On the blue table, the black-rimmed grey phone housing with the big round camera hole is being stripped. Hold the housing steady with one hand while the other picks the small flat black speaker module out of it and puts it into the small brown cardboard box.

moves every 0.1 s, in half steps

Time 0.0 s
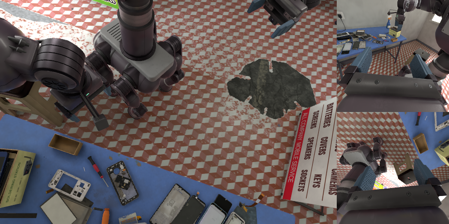C571 R461621295499600500433499426094e376567307 L578595354417507444444502583094e598636453

hold
R503500487504506501500 L490502490
R509498467509514502500 L474506475
R515496454515522503500 L456512456500498500500
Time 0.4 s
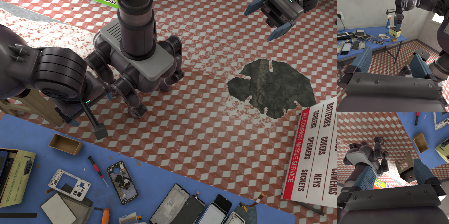C571 R462620291498600504428502431094e378565305 L574596350417507444444502583094e597636451

R518494449517528504463 L440516441500496500500
R516494452519530504500 L428516434502494500500
R515494454519530504500 L426516430502494500500
R509496467515522503500 L444512447e496500462
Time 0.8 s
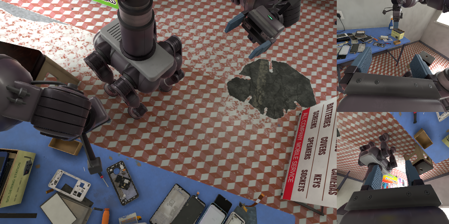C571 R466619281498598519414508449057e385560297 L559600336419507441441501581094e593639441

R505498485 L475506477e530476496
Le555456519
L503500503e560448522
Le555448519
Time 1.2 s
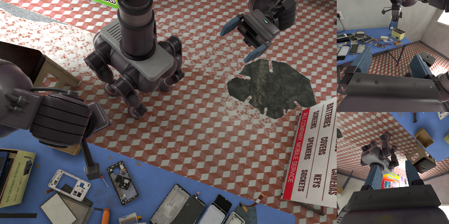C571 R466619280498598521413508451057e386558296 L557600335420507441441502581094e602631442

Le552446513
L500500500e549444510
Le545444509
Le540446506
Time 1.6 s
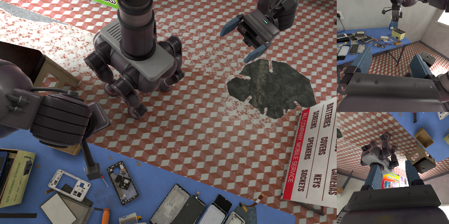C571 R466619280498598520413508451057e386558296 L558600334420508441441502581094e613620444

Le536446505
L500500502e533448503
Le531448500
Le526450498
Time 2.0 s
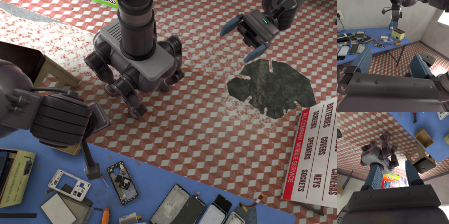C571 R466619280498598520414508451057e386558296 L558600335420508441441502580094e620608445

R500500498502502502500 L495500495500500500460e521456491
R504498483509512502500 L469508470500498500460e510474459
R511494467515524505500 L440516441502496500460
R514494458520530506500e537456474 L425520426502494500460
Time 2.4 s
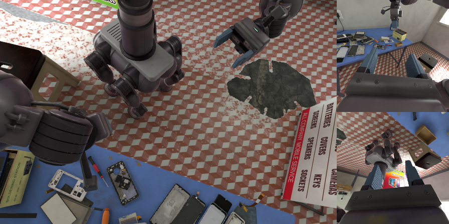C571 R468619275498596529408509462057e389555294 L549603326421508439439501579062e622602436

R512494461519530504500e542452475 L426518430502494500460
R511492467517526503500 L434514441500494500460
R510494469515524503500 L444514447500494500460
R510496469513522503500 L446516446502494500465
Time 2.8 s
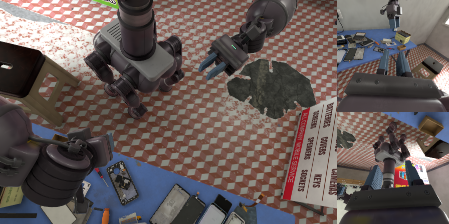C571 R470617268502591541402510482057e397545289 L535606313424508436436501577014e617602418

R511494467515526503500 L438514440502494500500
R512494463519528504500 L428516434502494498500
R514496458522530506500 L425520428502494498500
R517496457520530506500 L427520428502494500500
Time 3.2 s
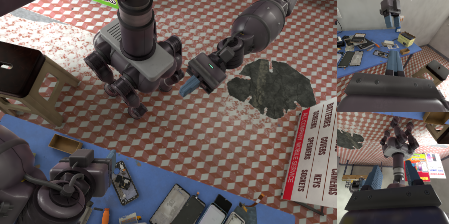C571 R473616260509585552400507505057e399558285 L520610298426509433433501574000e609599399

R517496455519530504500 L426518430502494500500
R518496451519530504500 L425516428502494500500
R521502444519528504500 L425518426502494500500
R527506443519526504500 L425520428500494500500
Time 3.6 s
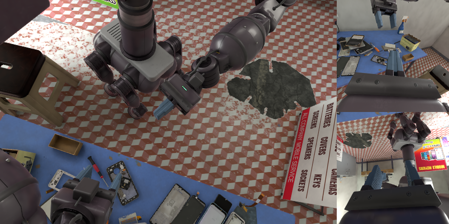C571 R477616248518577561404502527057e405570281 L504614283429510430430500571000e594598382

R527510453511516502500 L428518432500496500500
R522514467502506502500 L435514436
R511510483 L451510451
L467508468
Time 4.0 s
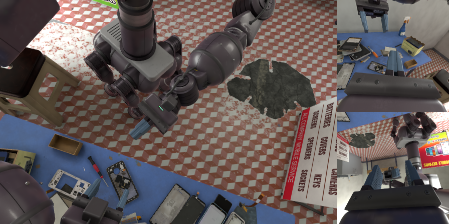C571 R481618242520575563405500531057e413577277 L491617270430510430429500571000e576602373

R500500500 L484502483
hold
hold
hold
R500500500 L500500500
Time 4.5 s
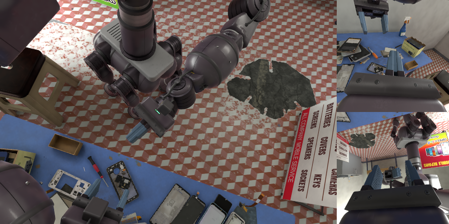C571 R481618242520576562405500531057e413577277 L490617269430510429429500570000e573603371

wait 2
R500502500 L500502500
R500510500e500508498 L500512500e505504495
R500526500e501518496 L500526500e514514487
R502540498502500502500e498528492 L502540498502498502500e522526481
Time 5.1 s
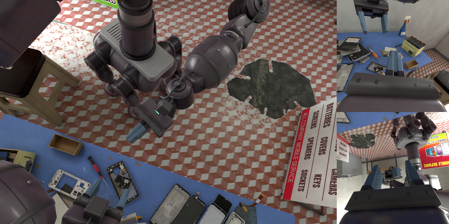C571 R481621242520576562405500531057e413579277 L489620269430510429429500570000e574605371

R502550498e500532492 L503548497e526534476
R500556500502500502500e498534492 L500554500502500502500e524542477
R500552500e498530492 L500552500e525538474
R500546498e498522490 L498546500e528526469
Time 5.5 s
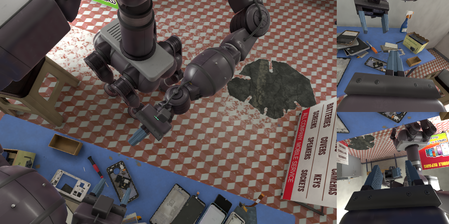C571 R481633242519575564405498531057e413586275 L490632269430511429428497570000e579614366

R500542498e498516492 L500540500e530520467
R500540500e498512492 L500540500500502502500e528522467
R500542500e500510492 L500542500e525524466
R500542500e502506491 L500542500500500500500e525524466
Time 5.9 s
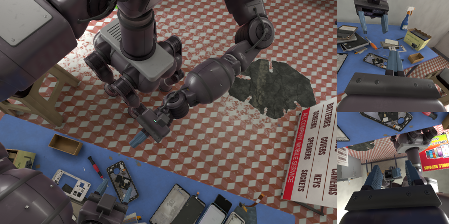C571 R481642242519575563405498531057e413589273 L490641269430510430429497570000e585619359

R502540502e506502490 L500540500e525524466
R502538502e506508490 L500538502e523524464
R502536502e501528496 L500536502e523524464
R500538500e494556499 L500540500e522532467
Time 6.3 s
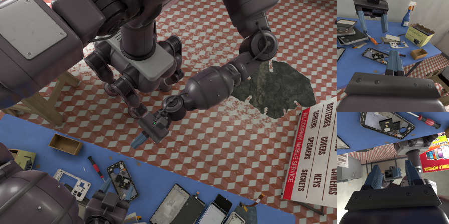C571 R481651242519575564405498531057e413592272 L490649269430510429429497570000e590625351

R500536500e489580504 L500552500503500503500e517552474
R500534500e487592507 L498568500508500509500e511578483
R500526500500500498500e488590509 L496566501510500510500e511578485
R498516500e490582510 L497548503508500507500e512558481
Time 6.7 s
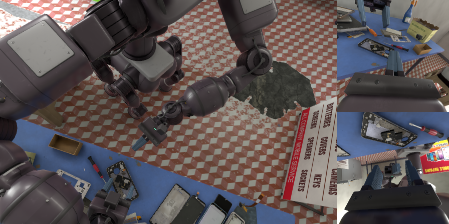C571 R481658242520575563405499532057e411610273 L489663269430510430429490570000e593639347

R498504500498500498500e494558509 L498524502503500503500e508526488
Re497526505 Le502506498
R500496502500498498500
hold
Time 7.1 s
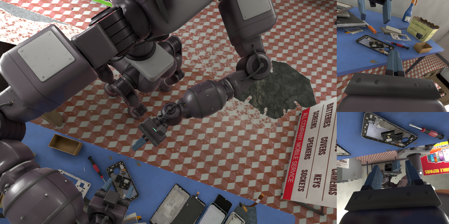C571 R481658242521576562405501531057e410618274 L489665270429510430429489570000e594642345

L502506498
hold
Le499516506
Le499534516
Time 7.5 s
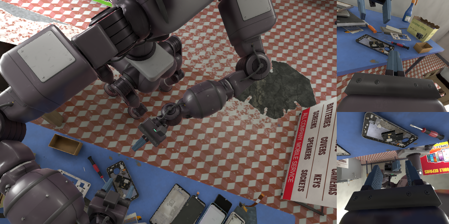C571 R481658242521575562405500531057e410618274 L489665269429510430429488570000e594643346

Le498540519
Le496538519
L500500500e494538520
L500500500e494536518
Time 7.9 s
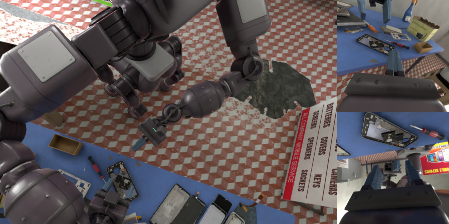C571 R481658242521575562405500531057e410618274 L489666269430510430429488569000e593651350

L500500500e493532516
Le491530516
L500498500e491528516
Le491528514
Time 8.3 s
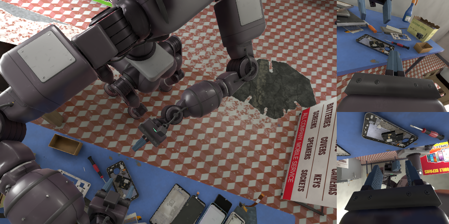C571 R481658242521575562405500531057e410618274 L489666269429510430429488570000e592657353

R500502500 Le489528515
R500504502 L497502497498500500500
R497514505 L487502486495500497500e477510499
R496528509 L476504474492498491500e465500487
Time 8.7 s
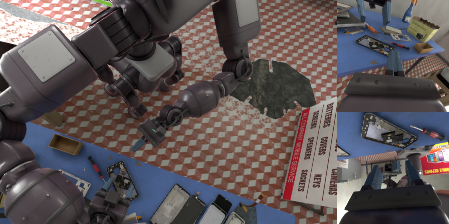C571 R481659243521575562405500531057e410618274 L488666268429510430429490570000e589661355

R496538511500498502500 L466506464492498490500e455494479
R497538513 L463510461489498488500
R496536511500498500500 L466518466
R496530509 L474522473497500497500
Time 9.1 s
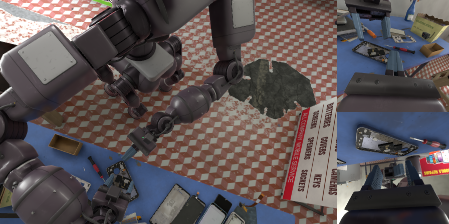C571 R480667245519575563405500530057e409621275 L481668261431510428428499569000e578661351

R499516504 L486522483
R500506502 L494520493e479514509
L498516500e488516511
L498512500
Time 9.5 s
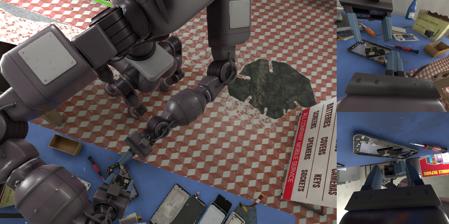C571 R480670246519575563404500530057e409621276 L478672258431511429428500570000e573663351

L500508500
hold
hold
hold
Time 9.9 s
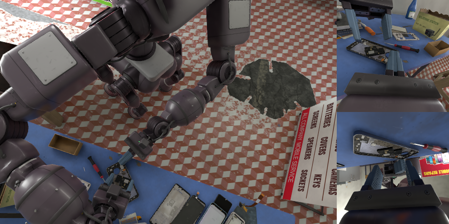C571 R480670246519575563404500530057e409621276 L478673258431511429428500570000e573663352

R501508504 L500504500
R504514507 L500506500
R504520507 L500506500
R501524506 L500506498
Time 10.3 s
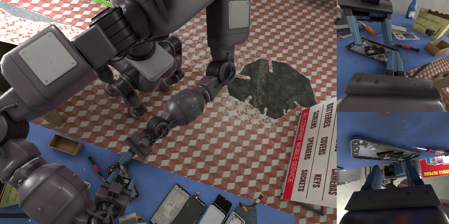C571 R481673247519575563404500529057e409622276 L478674258431510429428500570000e573664352

R501524504
R500520500
R500514500
R500508500
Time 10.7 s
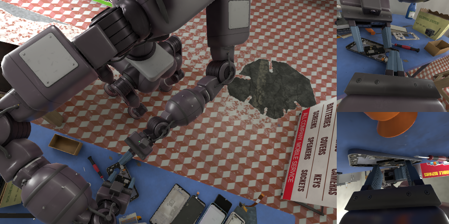C571 R481676248519575563404500530057e410624276 L478674258431510429428500570000e572664352

R500508500
R500508498
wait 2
L500508498
R500506498500502500494 L500510498
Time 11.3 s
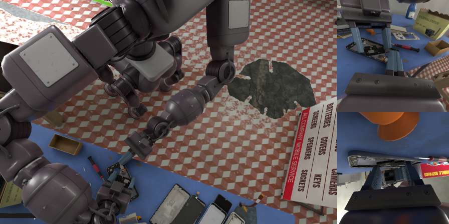C571 R481677248519575563404500530057e410624276 L478674258431510429428500570000e572664352

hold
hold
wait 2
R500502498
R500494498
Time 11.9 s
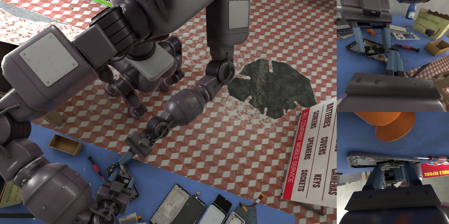C571 R481677248519575563405499530052e410624276 L478674258431510428428500570000e572664352

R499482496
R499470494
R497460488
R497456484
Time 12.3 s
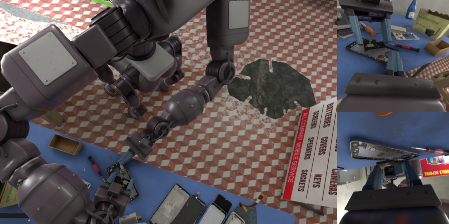C571 R480671246520575563405500530053e409622276 L478674258431510429428500570000e572664352

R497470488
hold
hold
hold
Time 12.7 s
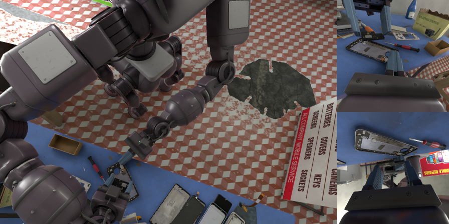C571 R480667245520575563405500530053e409621276 L478674258431510429428500570000e572664352

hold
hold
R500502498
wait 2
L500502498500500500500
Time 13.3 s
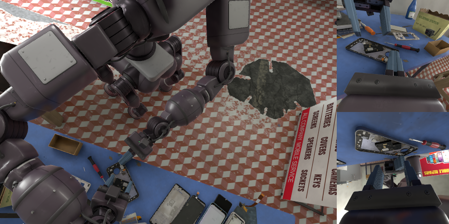C571 R480667245520575563405500530051e409621276 L478674258431510429428500570000e572664352

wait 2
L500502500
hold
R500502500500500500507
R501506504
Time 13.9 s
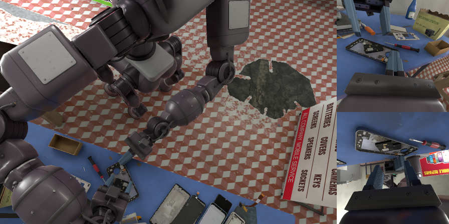C571 R480667245520575563405500530051e409621276 L478674258431510429428500570000e572664352

R504514507 L500504500
R504524509 L500506500
R504532509 L500508500
R504532507
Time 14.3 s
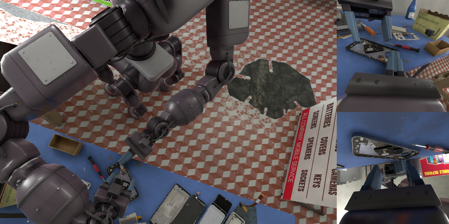C571 R481672247520575563405500530058e409623276 L478674258431509429428500570000e572664352

R502526502
R500520500
R500514500
R500510498
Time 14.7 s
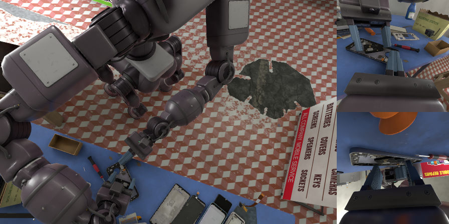C571 R481676247520575563405500530058e410624276 L478674258431509428428500570000e572664352

R500508498
R500506500
R500504500
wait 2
R500504500500500500492
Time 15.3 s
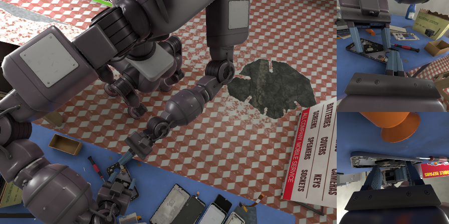C571 R481677247520575563405500530058e410624276 L478674258431509428428500570000e572664352

hold
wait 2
R500502500
R500498500
R500490498
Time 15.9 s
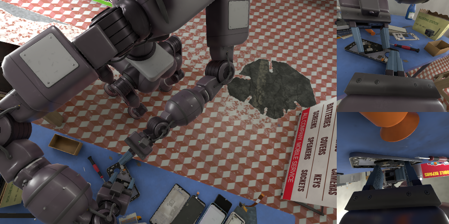C571 R481677247519575563405499530052e410624276 L478674258431509428428500570000e572665352

R499478496
R498468492
R497458486
R495460487
